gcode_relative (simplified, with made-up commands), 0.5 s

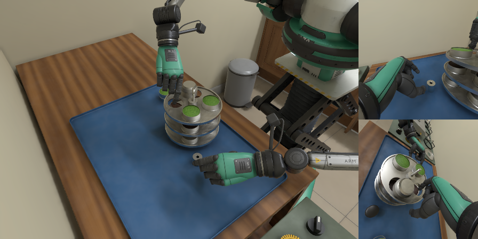R 568 -76 960, 12 -4 -99, 26 97 -1, 42, tips 15 8 125, 15 86 126, 6 43 74, -10 40 66, -22 39 60. L 583 149 881, 30 -67 -68, -92 -1 -40, 26, tips 15 -18 124, 15 -75 125, 7 -43 74, -10 -40 66, -22 -39 60. Camera 814 461 1410, -32 -64 -69, -89 45 -1

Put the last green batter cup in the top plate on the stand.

T1 G91 G1 X0.0 Y-0.3 Z-10.0 A0.0 B0.0 C0.0 S41.4
